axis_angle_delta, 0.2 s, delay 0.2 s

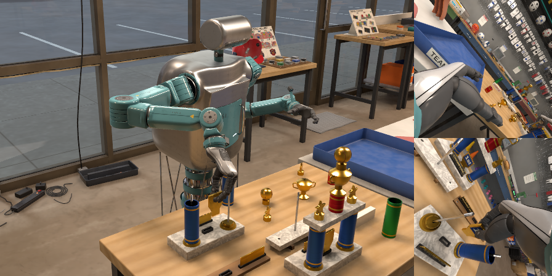R 479 -519 158, -9 -37 -93, 97 -24 0, 1, tips 15 38 124, 21 54 125, 5 55 125. L 322 328 150, 25 -97 3, -96 -24 14, 96, tips 15 12 123, 21 -106 124, 4 -106 125. Base. Camera 1145 -1441 781, -57 74 -36, 79 61 1

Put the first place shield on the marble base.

right position: -3.0 0.3 -4.6; rotation: 0.35 0.91 -0.23 0.7; gripper: 0.0; thumb: 0.2 1.6 -0.6; index: -0.1 -1.1 -0.4; middle: 0.0 -0.4 -0.2
left position: 0.0 0.0 0.0
base: 0.0 0.0 0.0
